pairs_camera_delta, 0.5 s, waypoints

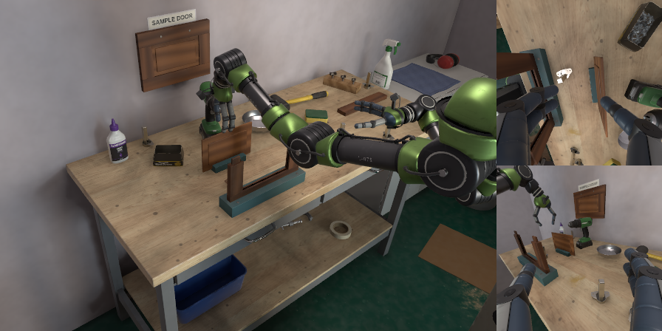R 391 -177 1542, -98 -6 19, 19 -58 79, 126, tips 0 -75 146, 12 74 147, -12 74 147. L -84 -140 1431, -1 84 55, -41 -50 76, 62, tips 0 40 146, 12 -38 146, -12 -39 146. Base. Camera 1859, 4 -80 -59

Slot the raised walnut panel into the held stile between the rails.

R: position x=+0 y=+0 z=+1 | L: position x=+0 y=+0 z=+1 rotation rx=+0.0 ry=+0.0 rz=+0.1 grip=+1 index index_x=+0 index_y=-1 index_z=+0 middle middle_x=+0 middle_y=+0 middle_z=+0 | base forward=+33 left=-75 turn_left=+4.1
